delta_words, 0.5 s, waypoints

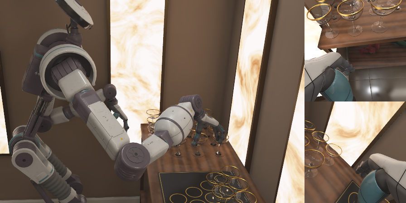R 301 821 1522, 1 100 0, 93 -1 36, 119, tips 21 -13 152, 30 128 154, 6 128 155. L -194 985 1907, -31 87 -39, -81 -46 -37, 119, tips 21 14 152, 30 -130 154, 6 -130 154. Base. Camera 1732, 1 38 93, 100 -4 0

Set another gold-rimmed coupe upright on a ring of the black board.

R left 106 down 27 away 170 ccw 30 close 1t500500500i500500500m500500500 L right 0i500500500m500500500 B500500500
